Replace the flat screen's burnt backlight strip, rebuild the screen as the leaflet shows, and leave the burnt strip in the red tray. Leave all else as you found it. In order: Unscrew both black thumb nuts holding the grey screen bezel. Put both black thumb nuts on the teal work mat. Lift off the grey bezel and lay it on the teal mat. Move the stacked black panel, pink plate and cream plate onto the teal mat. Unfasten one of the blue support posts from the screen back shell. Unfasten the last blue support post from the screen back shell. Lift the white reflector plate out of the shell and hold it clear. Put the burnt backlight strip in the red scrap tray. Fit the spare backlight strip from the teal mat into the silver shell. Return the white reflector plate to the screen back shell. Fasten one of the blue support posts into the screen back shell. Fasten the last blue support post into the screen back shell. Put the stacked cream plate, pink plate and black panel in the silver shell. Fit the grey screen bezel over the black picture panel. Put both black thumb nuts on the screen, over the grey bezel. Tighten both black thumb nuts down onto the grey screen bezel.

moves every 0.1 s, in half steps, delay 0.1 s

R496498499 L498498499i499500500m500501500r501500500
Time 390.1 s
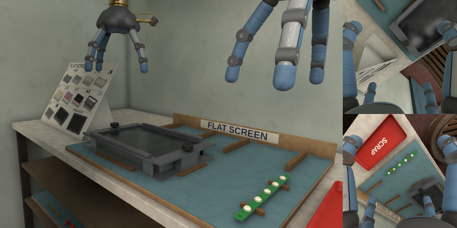C510 R549498338500600500422500562195t500390679i609500679m500609679r391500679e457462302 L460496447500600500578500438195t500610679i610500679m500390679r390500679e426431349

R492502506500506500500t500506500i494500500m500494500r506500500 L504492495497500490500t500494500i494500500m500506500r506500500
R486506514500516500500t500512500i489500500m500489500r511500500 L515482486494498475500t500488500i488500500m500512500r512500500
R476512525501528498500i489500500m500489500r511500500 L531470483491510461500t500489500i488500500m500512500r512500500
R468516535501540498500t500509500i489500500m500489500r511500500 L546460489490530452500t500491500i489500500m500511500r511500500
R461522545501550498500t500506500i489500500m500489500r511500500 L553458506497552454500t500494500i489500500m500511500r511500500
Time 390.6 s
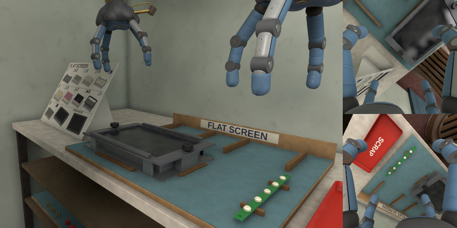C510 R545501342500600500433500575177t500402679i598500679m500598679r402500679e455462301 L466491444522597494572480433176t500598679i597500679m500403679r403500679e427430347

R455526554501558498500t500505500i489500500m500489500r511500500 L555458526510572461500t500495500i489500500m500511500r511500500
R451530559501564498500t500505500i489500500m500489500r511500500 L549466536520582469500t500495500i489500500m500511500r511500500
R453530560503566499500t500507500i489500500m500489500r511500500 L543472541526586475500t500493500i489500500m500511500r511500500
R451528559503566499500t500508500i489500500m500489500r511500500 L534478542530588481500t500492500i489500500m500511500r511500500
R450528557503566499500t500508500i489500500m500489500r511500500 L528484542531586485500t500491500i488500500m500511500r512500500e490512581
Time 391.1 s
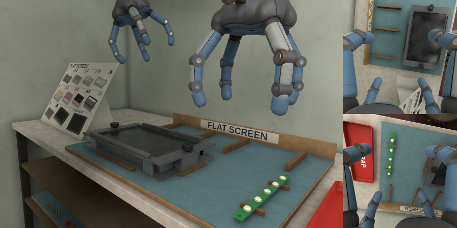C510 R533509358502600499487501599151t500412679i582500679m500582679r418500679e449462299 L482481452540590482501480402150t500589679i581500679m500419679r419500679e425435363

R452528557503566499500t500508500i489500500m500489500r511500500 L523488542532586488500t500491500i488500500m500512500r512500500e494504576
R452528557504568499500t500509500i489500500m500489500r511500500 L519490541532586488500t500491500i488500500m500512500r512500500e495502575
R453526560504570499500t500509500i488500500m500488500r512500500 L516496540531586490500t500491500i488500500m500512500r512500500e494500570
R453526560503568499500t500509500i488500500m500488500r512500500 L513498536531588492500t500491500i488500500m500512500r512500500e496496566
R455522556503568499500t500509500i488500500m500488500r512500500 L510500533528588493500t500491500i488500500m500512500r512500500e495492562
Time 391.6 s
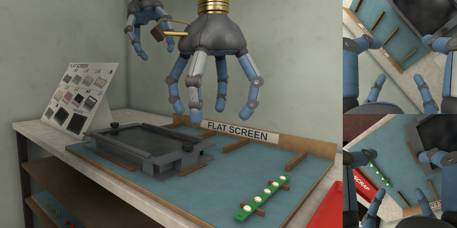C510 R521517374503600499552499585121t500425679i565500679m500565679r435500679e447462300 L488479464531593479425510435119t500575679i564500679m500436679r436500679e423436384

R458522553504570501500t500511500i487500500m500487500r513500500 L506504532525588494500t500489500i488500500m500512500r512500500e495492557
R462518548504570501500t500512500i487500500m500487500r513500500 L501510528524588493500t500488500i487500500m500513500r512500500e494492553
R466514541501568503500t500512500i487500500m500487500r513500500 L496514524523588495500t500488500i487500500m500513500r513500500e492494548
R473508535501568503500t500513500i487500500m500487500r513500500 L491518518520588497500t500487500i487500500m500513500r513500500e488496540
R479506529501570503500t500513500i487500500m500487500r513500500 L487524512518590498500t500487500i487500500m500513500r513500500e485500535
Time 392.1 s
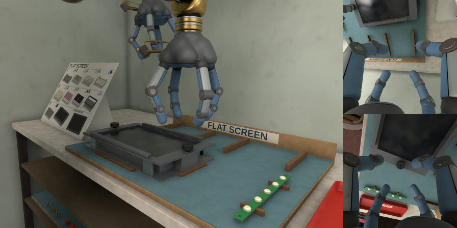C510 R510523388501600498594499534086t500442679i547500679m500547679r453500679e449462303 L489482472516597479404520519084t500558679i546500679m500454679r454500679e421435399

R481504523501570503500t500513499i487500499m500487499r513500499 L480532503515590499500t500487500i487500500m500513500r513500500e480506527
R485502518501568503500t500513499i494500499m500493499r506500499 L473542493513590500500t500487500i494500500m500506500r506500500e473514516
R483500517502568501500t500513500i494500500m500494500r506500500 L462550480511586500500t500487499i494500499m500506499r506500499e464526500
R481502517500570500500t500511500i496500500m500496500r504500500 L456558469511580500500t500487499
R481506519500570500500t500500499i498500500m500498500r502500500 L448564456508568501500t500492496i484500493m500517493r516500493
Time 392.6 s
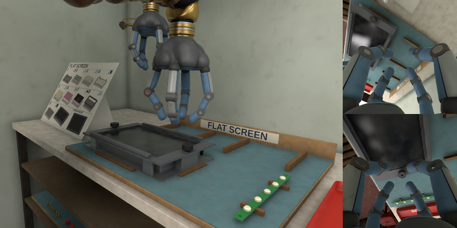C510 R506524395499600498594500467052t500462679i534500679m500533679r466500679e452462306 L481494471500599485454513588051t500537679i533500679m500467679r467500679e414439404

R480508521501568498500t500509496i482500493m500483493r518500493 L441568445506554500500t500499500i499500500m500502500r502500500
R477508522501568498500t500503500i499500500m500499500r501500500 L439570438507542498500t500498500i497500499m500503499r503500499
R477508524503570499500t500502501 L440568434507530498500t500487495i486500493m500514493r514500493
R477510524503568499500t500500502 L442564431507520498500t500500501i504500502m500496502r496500502
R477512524501566498500t500505497i492500496m500492496r508500496 L442564429506514496500t500499500i499500500m500501500r501500500
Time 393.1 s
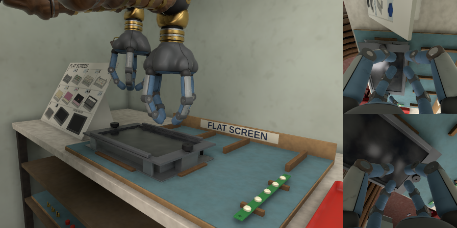C510 R500527401499600499552500415041t500468678i529500678m500529678r471500678e453462308 L465514455495600494496506600025t500525675i520500674m500480674r480500674e392453392

R480510521501558498500t500514493i478500489m500479489r522500489 L444562431506508496500t500507504i512500505m500488505r488500505
R481510517501548498500t500501500i498500499m500498499r502500499 L447556435506502496500t500502502
R485506514503536499500t500496503i510500504m500510504r490500504 L456544444504500495500i506500502m500494502
R488504511503524499500t500492505m500515507 L468532459502498494500
R494502504500514500500 L483518477r499500501
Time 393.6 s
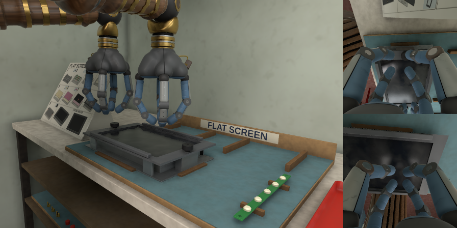C510 R495530406500600500508500400035t500471677i525500677m500526677r475500677e453461311 L452529438499600500501500600041t500531679i530500678m500470678r470500678e367461381

Ri503500501 L493506491
hold
hold
R498498499
hold
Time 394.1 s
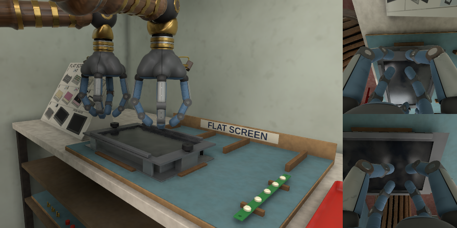C510 R495530407500600500504500400042t500469679i531500678m500530679r469500679e454461311 L451530436500600500500500600042t500531679i531500679m500470679r469500679e363462379

R496498499
R497496497 L499498497
hold
L499498497
R498500499
hold
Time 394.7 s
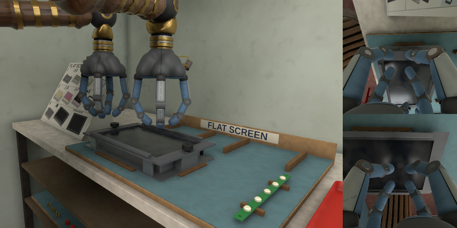C510 R495530407500600500504500400042t500469679i531500678m500530679r469500679e454461311 L450530435500600500500500600042t500531679i531500679m500470679r469500679e363462379

L498498499 B500500498
B502499487
B504496471
B505495457
B506494452
B506495458
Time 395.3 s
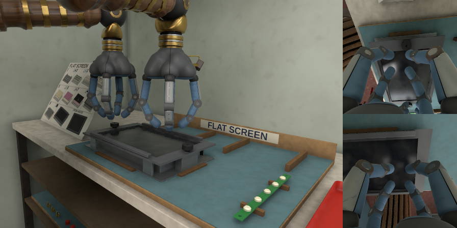C510 R503530398500600499496499400042t500469679i531500678m500530679r469500679e455461306 L461530431500600499508501600042t500531679i531500679m500470679r469500679e369462381

B504497473
hold
R492496501
hold
hold
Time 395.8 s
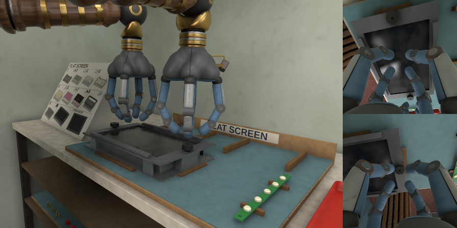C510 R512530388500600500487500401042t500469679i531500678m500530679r469500679e455461300 L473530424500600500517500599042t500531679i531500679m500470679r469500679e377462383

hold
hold
hold
hold
hold
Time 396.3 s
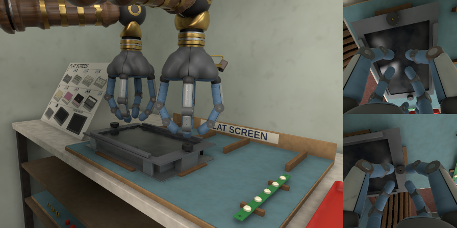C510 R512530388500600500487500401042t500469679i531500678m500530679r469500679e455461300 L473530424500600500517500599042t500531679i531500679m500470679r469500679e377462383

L486498510
L474500524
L459500538500502500500
L449500546
L447500550
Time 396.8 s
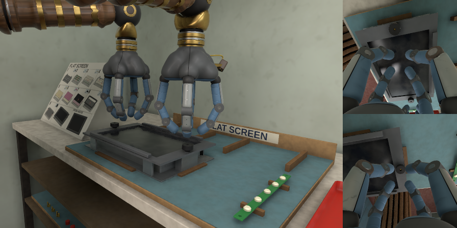C510 R512530388500600500487500401042t500469679i531500678m500530679r469500679e455461300 L468530429500600500518500598042t500531679i531500679m500470679r469500679e374462383

L452500544
L462500534502502500500
L474498522
L486498512
hold
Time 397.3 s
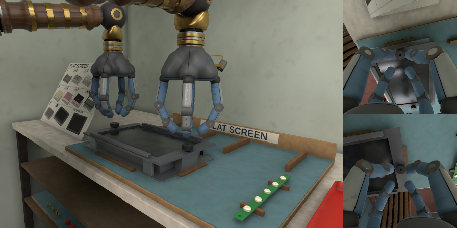C510 R512530388500600500487500401042t500469679i531500678m500530679r469500679e455461300 L456530440500600500519500598042t500531679i531500679m500470679r469500679e369462383

hold
hold
hold
R498514498 L503516496500504500500
R499528496502498500500 L505532493500508500500
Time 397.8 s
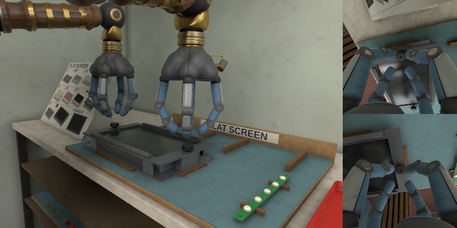C510 R512530388500600500487500401042t500469679i531500678m500530679r469500679e455461300 L456530440500600500519500598042t500531679i531500679m500470679r469500679e369462383

R501530494 L505534495500506500500
R501526496 L503530496500504498500
R498522498 L500522498
R498518498 L498514498
R498514498 L498510498
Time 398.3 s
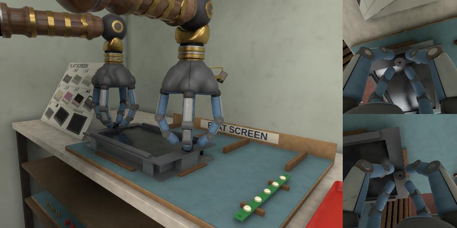C510 R512538387500600500488500401042t500469679i531500678m500530679r469500679e455461300 L457539440500600500524500597042t500531679i531500679m500470679r469500679e369462383

R498508500 L498508498500500500500
R498506500
R500506498 Lt500501500
hold
hold
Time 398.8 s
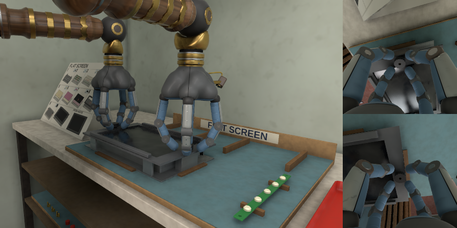C510 R512540387500600500488500401041t500469679i531500678m500530678r469500679e455461300 L457540440500600500524500597041t500530679i531500679m500470678r469500679e369462383

Lm500499501
Lt500501501
Rt500502500i498500500m501498500r502500500 Lt500499501i498500501m500501501r503500500
R498498498t500508500i493500500m501492500r508500500 L498500498t500493501i492500501m500507501r509500500
R498496498500498500500t500512500i489500500m500489500r511500500 L498496498500498500500t500488500i488500500m500511500r512500500
Rt500512500i488500500m500489500r502500500 Lt500487500i487500500m500513500r512500500
R500496498500498500500t500501499i497500498m500497498r506501497 L498498500500498500500t500492496i487500494m500512494r512500494
R500496498500496500500t500500497i496500496m500495496r510501494 L498498498500496500500t500487492i479500488m500519489r519500488
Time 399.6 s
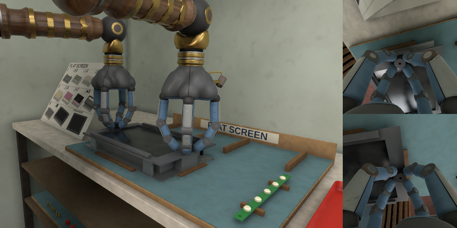C510 R512540388500600500489500401023t500480679i522500679m500522679r473499681e455461300 L457540440500600500523500597023t500521680i522500680m500479679r479500680e369462383

R498498498500490498500t500508496i489500494m501488494r516501494 L498498498500490500500t500487490i478500485m500519487r520500487
R498498498500476498500t500510497i488500496m500487495r514500496 L500496498500476500500t500485491i475499484m500520487r522500487
R498498498500458500500i487500495m501487495r512500496 L500496498500458500500t500483490i472498482m500523485r524501485
R498498498500436500500t500509496i486500494m501485493r513500494 L501496496498436498500t500483490i471496481m500524485r525501484
R498500498500416500500t500510495i485500492m500484492r514500493 L499494496498418498500i471493481
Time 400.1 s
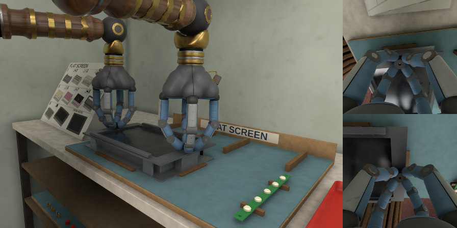C510 R512540387500600501509500400020t500481679i520500678m500520679r480500678e455461300 L457540440499600500504500600018t500519678i521504679m500481677r482500678e370462383

R498500498500410500500t500511494i484500491m500483491r515500492 L498494498500410500500i474493483
R498500498500410500500i483500490m499482490r516499491 L500494498500408500500
R498500498500408500500t500512493i482500489m499481489r517499490 L500494498500408500500
R498500498500408498500t500513493i481501490m499480489r518499490 L501494496500408500500
R500500500500408498500t500513492i480501488m499479487r519499489 L501494496500410500500
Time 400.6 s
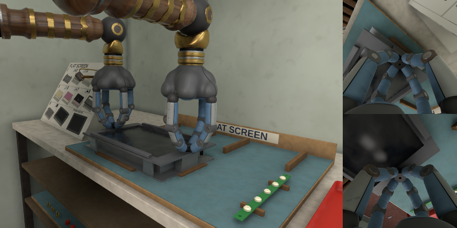C510 R512540387500600500581500441019t500481678i520500678m500520679r481501678e455461300 L457540440500600500427500568018t500519677i519503678m499481677r482500678e369462383

R500500500500408500500t500514492i479501488m500478487r520499488 L501494496500410500500
R500500500500410500500i478500487m500476486r522499487 L501496496500410500500i474493483m502524485r525501484
R500500500500410500500t500515491i477500486 L501496496498410500500
R498500500500408500500t500516491i476501486m500475485r524499486 L501494496498410500500
R498500500500408500500t500517490i475501485m500474484r525499485 L501494496500410500500
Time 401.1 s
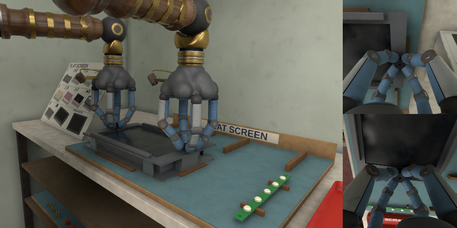C510 R512540387500600500597500526019t500481678i519500678m500520678r481500678e455461300 L457540440500600500401500487018t500519677i519502678m499481677r482500678e370462383

R498500500500410500500t500518490i474501484m500473483r526499484 L501496496500408500500
R498500500500410500500t500518489i474501483m500472482r527499483 L501496496500408500500
R498500500500408498500 L501494496500410500500
R498500500500408498500 L500494498500410500500i474493483m504525484r525502484
R498500500500408500500 L500496498498410498500
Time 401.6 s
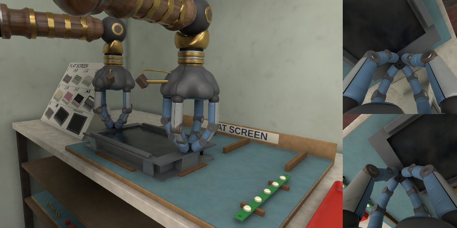C510 R512540387500600500540500592018t500482678i519500678m500519678r481500678e455461300 L457540440500600500448500415018t500518677i519501678m499481678r481500678e370462382

R498500500500408500500 L500496498500410498500
R498500500500410500500 L500496498500410500500
R498500500500410500500 L502496498500410500500
R498500500500408500500 L500496498500410500500
R498500500500408500500 L500496498500408498500
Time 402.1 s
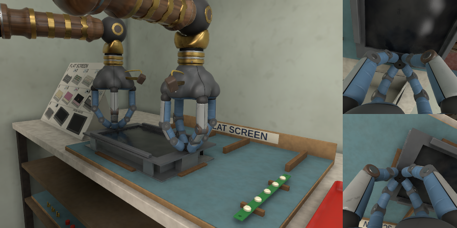C510 R512540387500600500454500589018t500481678i519500678m500519678r481500678e455461300 L457540440500600500533500406018t500518677i519501678m499481678r481500678e370462382

R498500500500410500500 L500496498500408498500
R498500500500410500500 L500496498500410500500i474492483m504525484r525501484
R498500500500408500500 L500496498500410500500
R498500500500408500500 L500496498500410500500
R496500499500408500500 L500496498500410500500
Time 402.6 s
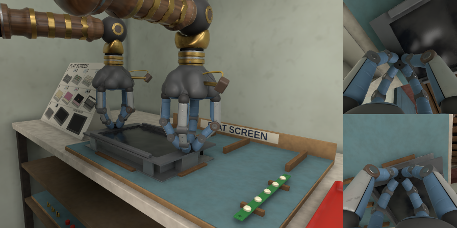C510 R512540387500600500402500520018t500482678i519500678m500519678r481500678e455461300 L457540440500600500594500466018t500518677i519500678m499480678r482500678e370462382

R496500499500408500500t500519489i473502483m499472482r527499483 L498496498500408498500
R498500498500428500500 L498496498500426498500
R498500498500464500500 L498496498500464500500
hold
hold
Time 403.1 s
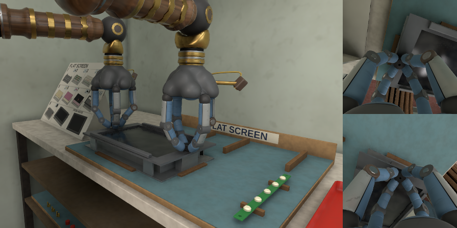C510 R512540387500600500412500452018t500482678i519500678m500519678r481500677e456461300 L457540440500600500594500534018t500518677i519500678m499480678r482500678e370462382

Rt500515491i478502487m499477486r522499487 L498496498500502500500t500488493i478496487m504521487r520502488
R498500498500504500500t500506497i491501496m499491496r509500496 L498494498500504500500t500495498i491497496m502509496r508501496
R498498498500512500500t500499500i501500500m500501500r499500500 L498494498500512500500t500501500i501500500m500499500r499500500
R498500498500524500500t500499500m500501500 L498496498500522498500
R498500498500542500500t500498499i501501499m500502499r498500499 L498496498500542498500t500501499i501500499m500498499r499499499
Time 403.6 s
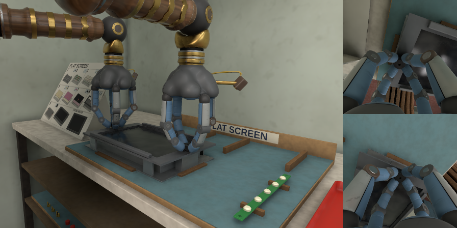C510 R512540387500600500410500456020t500480679i520499678m501520679r480501678e455461300 L457540440500600499595500530020t500519678i520501679m499480678r481500678e370462382

R498500498502560500500t500498499i502501499m499502499r498500499 L498498498500562500500t500502499i501500499m501498499r498499499
R498500500502578498500t500495500i505501500m499505500r495499500 L500498498500576500500t500505500i505500499m501495500r494499500
R498498500500588500500t500492501i508500501m500507501r493499501 L500498498500586500500t500508501i507500500m501494501r491500501
R498498498500590500500t500494501m500506501 L498498500502590500500i507500500m501494501r493500501
R500498498500592500500i503500501 L498500500500592500500i504500501m501497501
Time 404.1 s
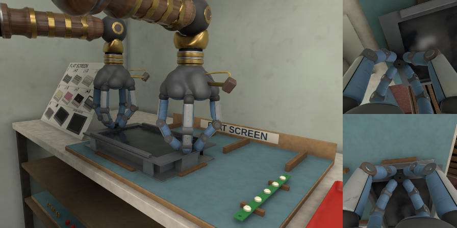C510 R512540387500600500401500517031t500474678i525500678m500525678r475500678e455461300 L457540439500600499595500469031t500525678i525500678m499474678r475500678e370462382

R500498500500592500500 L498500498500592500500i501500501
R498498500500592500500 L498498500500590498500
R498498498500592500500 L498498500500590498500
R498498498502592500500 L498498500500592500500
R500500500502592500500 L498500498500592500500
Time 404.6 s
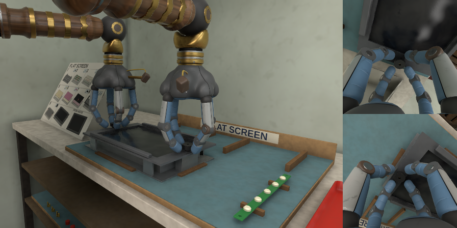C510 R512540387501600500452500588038t500471679i528500679m500529679r472500678e455461300 L457540440501600500535500406038t500529678i529500679m500471679r471500678e370462382

R498500500500592502500 L500500498500590500500
R498498498500592502500 L500498500500590500500
R500498498500590500500 L498498500500592500500
R500498498500590500500 L498498498500592500500
R498498500500592500500 L498498498500590500500
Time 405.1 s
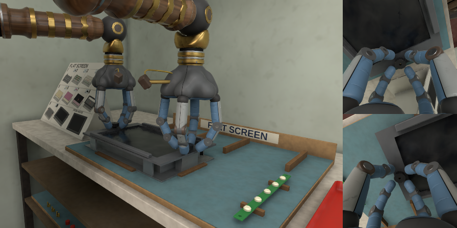C510 R512540387500600500539500592038t500471679i528500679m500529679r472500678e455461300 L457540440500600499449500414038t500529678i529500679m500471679r471500678e370462382

R498498500502592500500 L500498500500590500500
R500498498502592500500 L500500500500592498500
R498500498500592500500 L498500498500592498500
R498500498500592500500 L498498498502590500500
R498498498500592500500 L498498498502590500500
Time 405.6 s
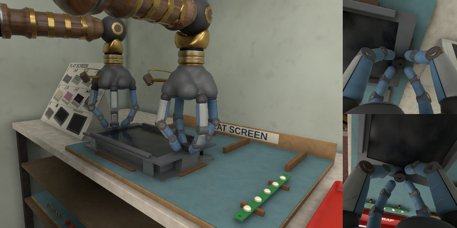C510 R512540387500600500596500527038t500471679i528500679m500529679r472500678e455461300 L457540440501600499401500486038t500529678i529500679m500471679r471500678e370462382

R498498500500590500500 L498498498500592500500
R500498500500590500500 L500498498500592500500
R500498498502592500500 L500498498500592500500
R498498498502592500500 L498498500500590500500
R498500498500592500500 L498498500500590498500
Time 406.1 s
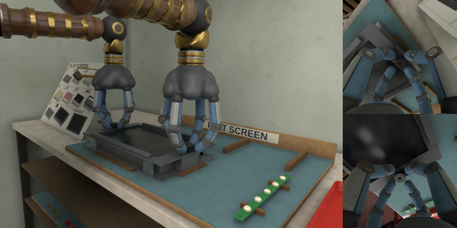C510 R512540387500600500581500441038t500471679i528500679m500529679r472500678e455461300 L457540440500600499427500569038t500529678i529500679m500471679r471500678e370462382

R498500500500592500500 L498500498500592498500
R498498500500592500500 L498500498502592500500
R498498498500592500500 L498498500502590500500
R500498498500572500500 L500498500500572498500
R498498498500536500500 L498498498500536498500
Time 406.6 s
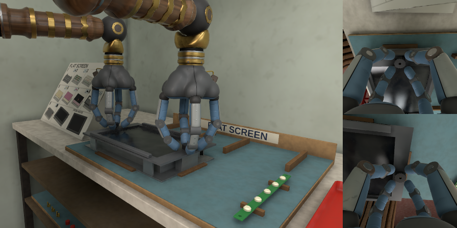C510 R512540387500600500504500400038t500471679i528500679m500529679r472500678e455461300 L457540440500600500508500600038t500529678i529500679m500471679r471500678e370462382

hold
hold
hold
L500500500
hold
